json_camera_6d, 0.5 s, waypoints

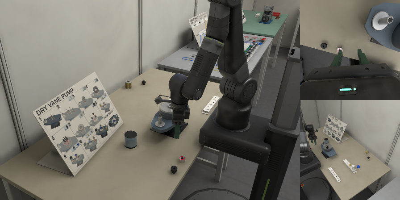R 116 136 1178, -2 87 49, 12 -48 87, 48. Base. Camera 799, 1 -88 -48
{"arm": {"position": [0.116, 0.136, 1.178], "rotation": [-0.993, -0.070, 0.094, 0.117, -0.483, 0.868], "gripper": 0.048}, "base": [0.000, 0.000, 0.000]}

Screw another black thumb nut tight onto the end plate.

{"arm": {"position": [0.105, 0.211, 1.111], "rotation": [-0.740, 0.318, -0.593, -0.673, -0.365, 0.643], "gripper": 0.048}, "base": [0.000, 0.000, 0.000]}
